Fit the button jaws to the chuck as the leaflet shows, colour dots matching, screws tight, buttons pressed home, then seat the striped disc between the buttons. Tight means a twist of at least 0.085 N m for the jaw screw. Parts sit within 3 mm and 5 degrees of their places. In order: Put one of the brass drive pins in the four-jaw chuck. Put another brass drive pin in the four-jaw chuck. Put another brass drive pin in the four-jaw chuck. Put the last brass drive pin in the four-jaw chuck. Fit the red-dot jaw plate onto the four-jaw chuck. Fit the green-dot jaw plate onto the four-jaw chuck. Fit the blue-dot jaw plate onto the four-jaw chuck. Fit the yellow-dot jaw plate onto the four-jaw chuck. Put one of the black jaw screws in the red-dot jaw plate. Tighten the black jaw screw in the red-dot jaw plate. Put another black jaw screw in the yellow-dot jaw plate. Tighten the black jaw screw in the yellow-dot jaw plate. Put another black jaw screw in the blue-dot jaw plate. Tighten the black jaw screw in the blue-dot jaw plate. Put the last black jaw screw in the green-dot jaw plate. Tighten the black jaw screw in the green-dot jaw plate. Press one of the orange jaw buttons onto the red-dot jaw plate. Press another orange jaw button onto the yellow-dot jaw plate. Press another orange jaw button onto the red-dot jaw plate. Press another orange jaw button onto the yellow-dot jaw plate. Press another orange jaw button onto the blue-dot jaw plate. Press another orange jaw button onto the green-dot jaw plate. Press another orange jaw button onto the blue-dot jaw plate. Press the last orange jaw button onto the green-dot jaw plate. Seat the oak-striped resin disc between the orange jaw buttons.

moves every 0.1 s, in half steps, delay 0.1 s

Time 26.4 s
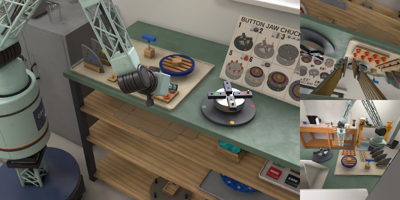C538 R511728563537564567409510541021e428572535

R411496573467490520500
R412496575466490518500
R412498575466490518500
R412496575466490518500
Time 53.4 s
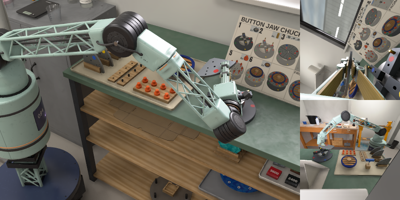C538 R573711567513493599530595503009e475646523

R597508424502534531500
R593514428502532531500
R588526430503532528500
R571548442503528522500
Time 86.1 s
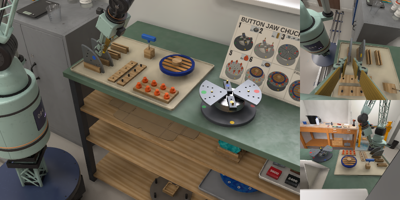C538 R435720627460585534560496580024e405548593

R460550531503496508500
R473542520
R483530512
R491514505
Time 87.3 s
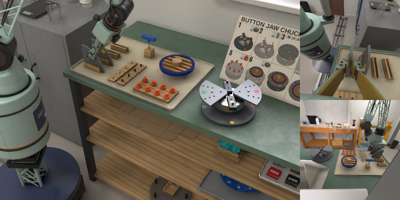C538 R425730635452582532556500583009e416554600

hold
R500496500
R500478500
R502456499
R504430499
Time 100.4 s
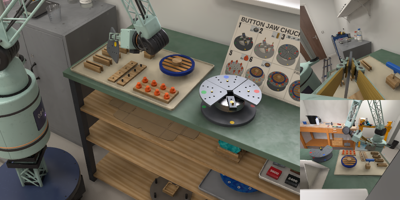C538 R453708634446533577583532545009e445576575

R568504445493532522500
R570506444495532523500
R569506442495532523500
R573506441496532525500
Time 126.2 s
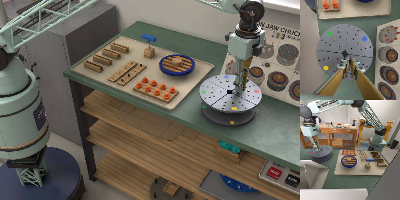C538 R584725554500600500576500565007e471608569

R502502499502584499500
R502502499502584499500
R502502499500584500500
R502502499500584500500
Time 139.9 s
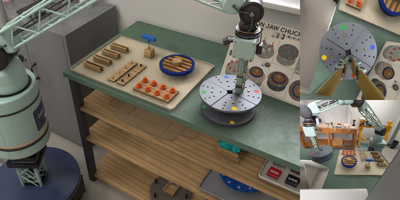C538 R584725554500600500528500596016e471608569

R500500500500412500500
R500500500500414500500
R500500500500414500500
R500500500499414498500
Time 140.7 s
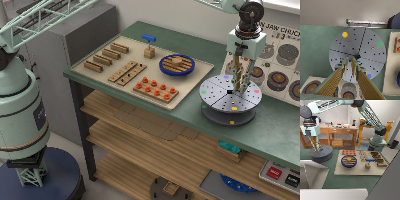C538 R584725554500600500417500556016e471608569

R500498500500414500500
R500500500500414500500
R500502500500414500500
R500500500500414500500
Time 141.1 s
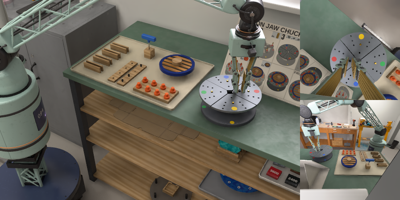C538 R584725554500600500400500497016e471609569

R500500500500412500500
R500500500499412498500
R500500500499412498500
R500500500498414501500
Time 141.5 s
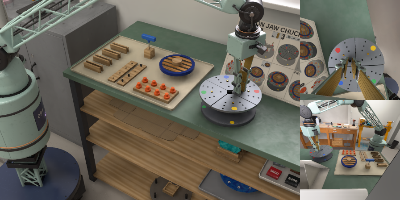C538 R584725554501600500421500439016e471608569

R500500500498414501500
R500500500500426500500
R500498500500458500500
R500500500
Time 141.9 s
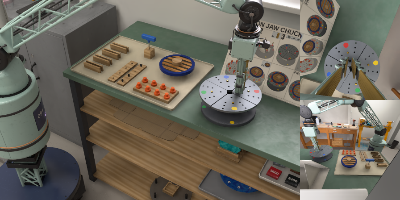C538 R584725554501600500465500406016e471608569

hold
hold
R500500500500500500484
hold
hold
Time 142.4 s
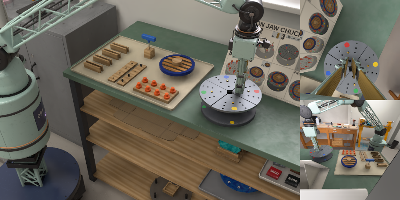C538 R584725554500600500467500406016e471608569

hold
hold
hold
R500500500500514500500
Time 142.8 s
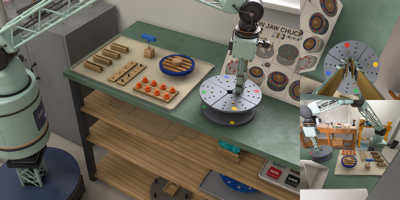C538 R584725554500600500467500406008e471608569

R500500500500546500500
R500498500500574500500
R500500500500586500500
R500500500502586499500
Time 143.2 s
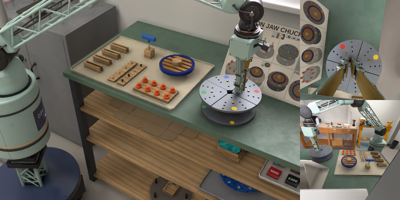C538 R584725554500600499435500424008e471608570

R500500500502586499500
R499500498500586500500
R500500500500588500500
R500500500500588500500
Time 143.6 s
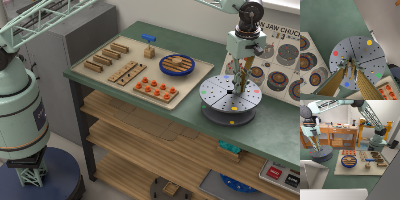C538 R584725554500600500403500476008e471608569

R500500500502586499500
R500500500500586500500
R500500500500586500500
R500500500500588500500
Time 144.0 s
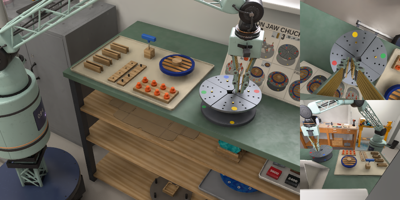C538 R584725554501600500407501537007e471608569

R500500500502588499500
R500500500502586499500
R500500500502586499500
R500500500500586500500
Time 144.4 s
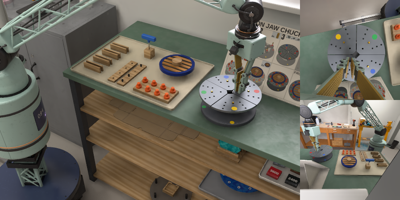C538 R584725554501600500447500585007e471608569

R500500500500586500500
R500500500500588500500
R500500500502586499500
R500500500502586499500
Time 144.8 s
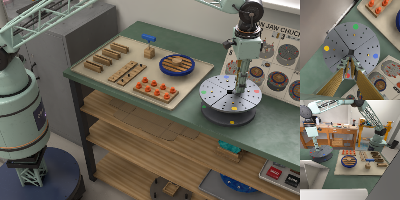C538 R584725554501600500507500600007e471608569

R500500500502586499500
R500500500500588500500
R500500500500586500500
R500500500502584499500
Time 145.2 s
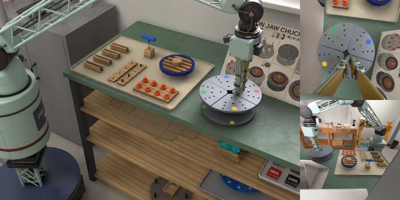C538 R584725554501600499564500577007e471608569

R500500500502582499500
R500500500502584499500
R500500500500584500500
R500500500500584500500
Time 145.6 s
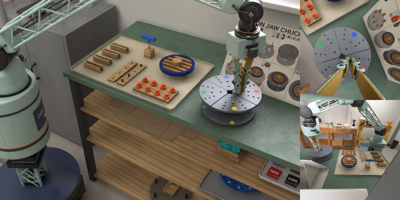C538 R584725554501600500596499527007e470608569

R500500500500584500500
R500500500502582499500
R500500500502582499500
R500500500502584499500
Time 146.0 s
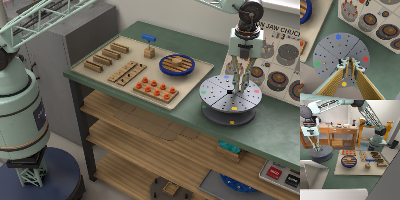C538 R584725554501600500595499468007e471608569

R500500500500584500500
R500500500500584500500
R500500500500586500500
R500500500500588500500
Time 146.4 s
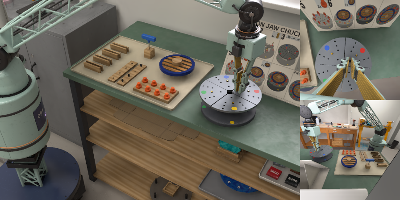C538 R584725554501600500560499420007e471608569

R500500500500588500500
R500500500502570499500
R500500500500538500500
hold
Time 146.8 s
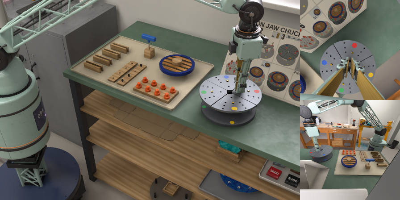C538 R584725554500600500509500400007e471608569

hold
hold
R500500500500500500510
R499500498500500500508
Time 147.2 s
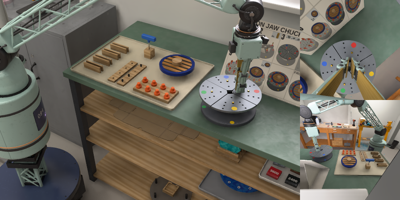C538 R584725554500600499508499400007e471608570

hold
hold
R501500502500484500500
R500500500500452500500
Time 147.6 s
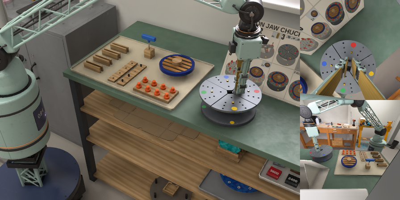C538 R584725554500600499508499400016e471608569

R500500500500424500500
R500500500500414500500
R500500500500416500500
R500500500500416500500
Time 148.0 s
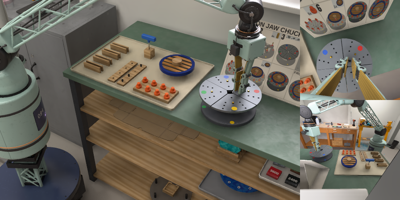C538 R584725554501600500557499418016e471608569

R500500500500416500500
R500500500500416500500
R500500500500416500500
R500500500500416500500
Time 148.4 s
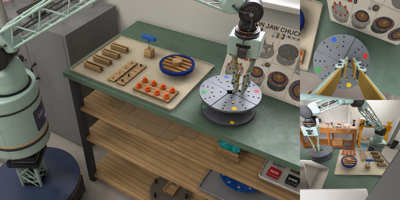C538 R584725554501600500594499465016e471608569

R500500500500418500500
R500500500498418501500
R500500500498418501500
R500500500500416500500
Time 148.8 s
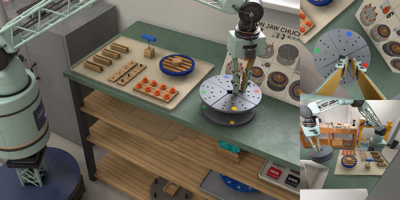C538 R584725554501600500597499523016e471608569

R500500500500416500500
R500500500500416500500
R501500502500414500500
R499500498500414500500
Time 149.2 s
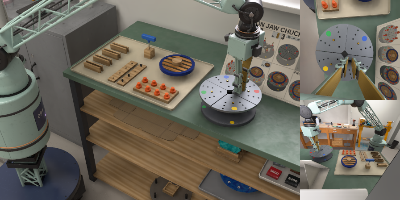C538 R584725554501600500566499575016e471608569

R500500500500414500500
R500500500498414501500
R500500500498414501500
R500500500500414500500
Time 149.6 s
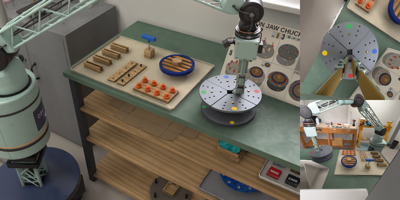C538 R584725554500600500510500599016e471608569

R500500500500414500500
R500500500500412500500
R500500500500412500500
R500500500500414500500
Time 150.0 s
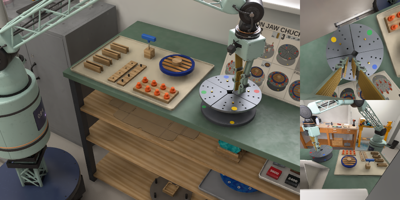C538 R584725554500600500450500587016e471608569

R500500500500414500500
R500500500497414499500
R500500500497412499500
R500500500500412500500
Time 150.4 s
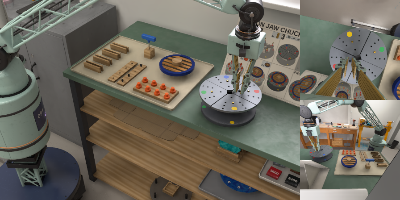C538 R584725554501600500409501541016e471608569

R500500500500414500500
R500500500500414500500
R498498501500414500500
R500500500498412501500
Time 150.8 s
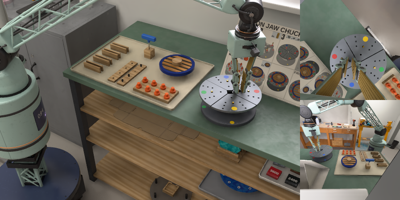C538 R584725554501600500402501480016e471608569

R500500500498414501500
R501500502500414500500
R499500498500414500500
R499500498500412500500
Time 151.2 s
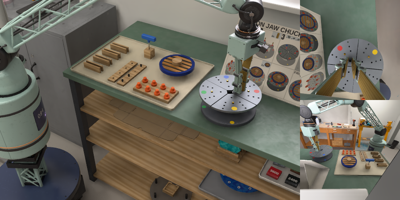C538 R584725554500600500432500427016e471608569

R500500500500428500500
R500500500500462500500
hold
R500500500500500500500
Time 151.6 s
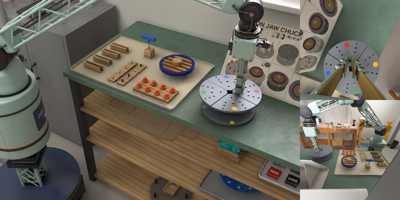C538 R584725554500600500467500406016e471608569

hold
hold
R500500500500500500484
hold
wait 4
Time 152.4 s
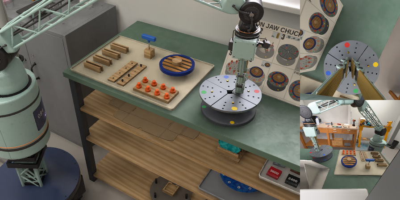C538 R584725554501600500467500406009e471608569

R500500500500516500500
R500500500500550500500
R500500500500576500500
R500500500500586500500
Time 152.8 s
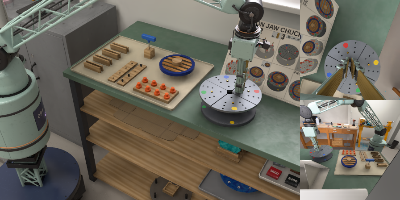C538 R584725554501600500453500412008e471608569

R500500500500586500500
R500500500500586500500
R500500500500586500500
R500500500502588499500
